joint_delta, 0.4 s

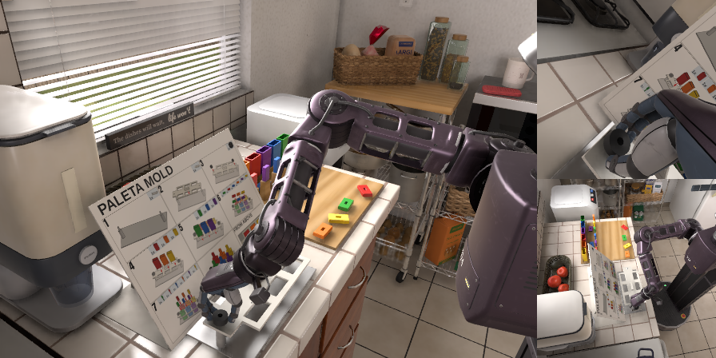R joints 102 6 -119 101 57 -66 107, 504 72 78, 0 0 -100, 100 2 0, 23, tips 13 19 105, 20 57 106, 5 52 106, -8 34 56, -18 33 50. Torso joints 729. Base. Camera 292 556 643, 23 -85 -48, -96 -28 3

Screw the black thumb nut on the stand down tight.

R498476500479526462552480t502525493i498486496m499490495r500500497l501501497 B500500500
